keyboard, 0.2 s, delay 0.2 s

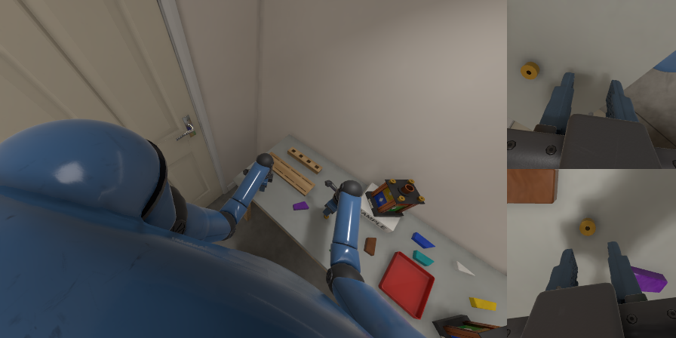R 376 810 298, -1 100 0, -84 -1 -55, 37. L 51 820 441, 0 100 0, -22 0 -98, 39. Base. Camera 891, 0 83 56, 100 0 0

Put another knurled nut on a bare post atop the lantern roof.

R> d1 f3 s1
